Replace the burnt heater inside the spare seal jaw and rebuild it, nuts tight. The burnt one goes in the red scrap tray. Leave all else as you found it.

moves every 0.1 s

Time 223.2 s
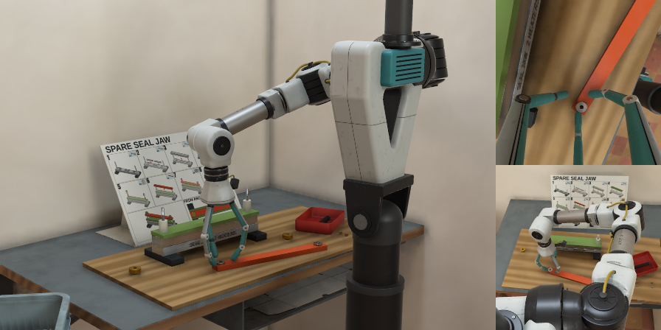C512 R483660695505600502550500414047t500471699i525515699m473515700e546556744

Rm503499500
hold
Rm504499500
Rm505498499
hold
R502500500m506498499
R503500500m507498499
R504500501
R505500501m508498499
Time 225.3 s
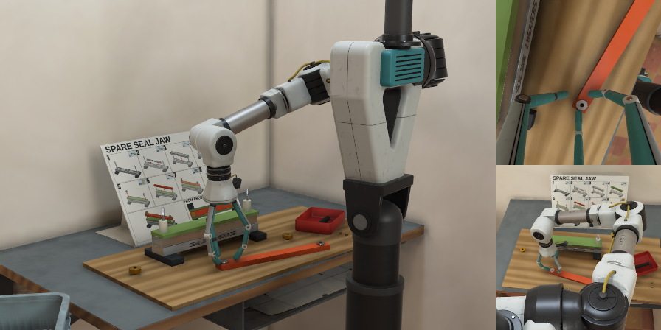C512 R485659696505600502550500413044t500471699i525515699m477514699e548556745

R503497500m504500499
R503498500m495501501
R502499500m493501501
hold
hold
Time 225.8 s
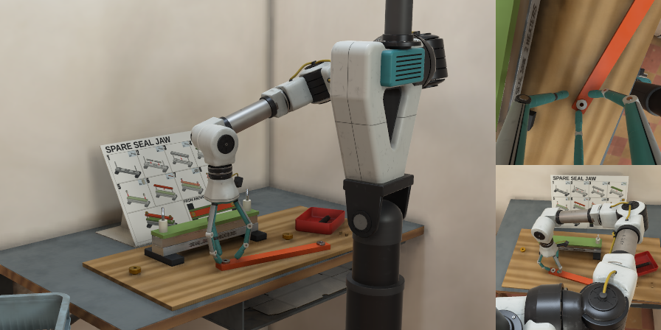C512 R486659696505600502550500414046t500471699i525515699m475515699e548556745

Rm499500500
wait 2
R501493499
R501487499500500501500t500496500i503502500m497502500
R501477499t500493500i506503500m494503500
R504472500
R513475503499500501500
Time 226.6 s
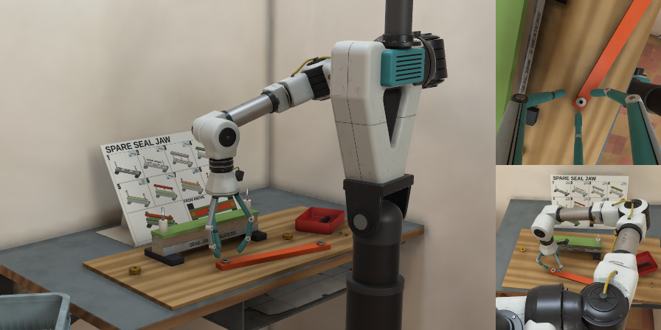C512 R486655696504600502550500414056t500465699i530517699m470517699e550553747

R524483508499500501500
R539491514499500501500
R551496519499500501500
R560498522
R563500523499500501500e567491520
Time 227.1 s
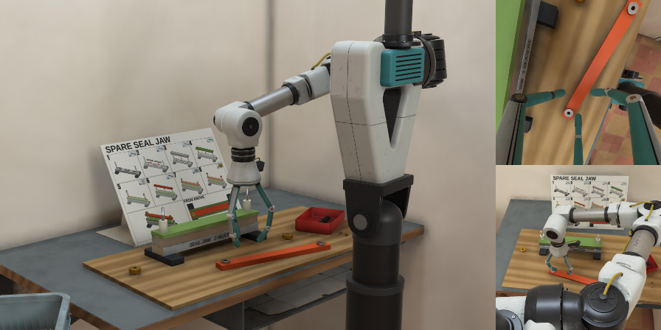C512 R501650702502600501550500414059t500464699i531518699m469518699e566550754

R557503520
R547508516500500501500
R531512510500500501500
R518514504
R507510501
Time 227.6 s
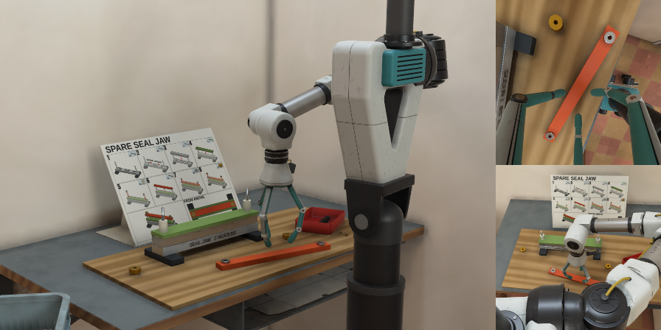C512 R518652709500600500550500414059t500464699i531518699m469518699e584549758

R502506499
R500502499500500500500
hold
hold
hold
R500504499
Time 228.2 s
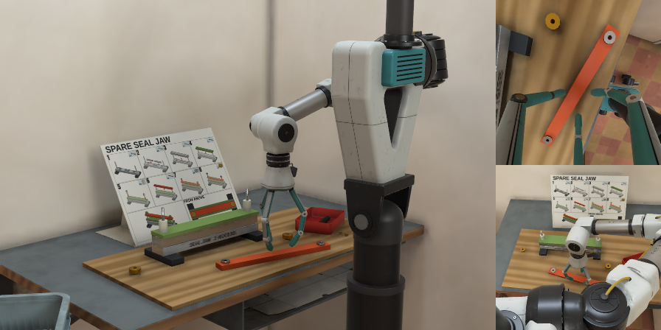C512 R519655709500600500550500414059t500464699i531518699m469518699e585550758

R500509499
R500515499
R501519499
R501519498
R501516498
